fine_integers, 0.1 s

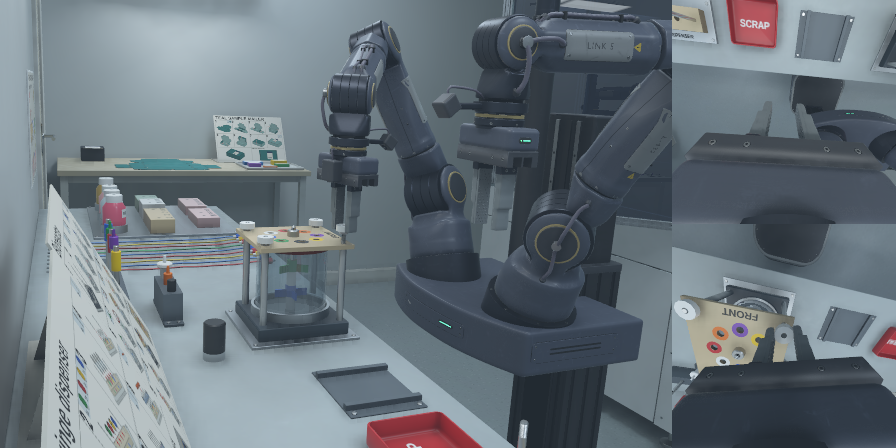R 373 12 207, 0 0 -100, -29 96 0, 26. L 309 341 280, 0 0 -100, 0 -100 0, 34. Base. Camera 838 1057 432, -39 -90 -19, -92 39 5
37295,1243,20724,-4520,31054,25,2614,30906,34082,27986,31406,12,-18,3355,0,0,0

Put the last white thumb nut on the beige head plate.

37235,1226,20193,-4524,31056,14,0,30896,34099,27980,31413,19,6,3355,15,-1,0
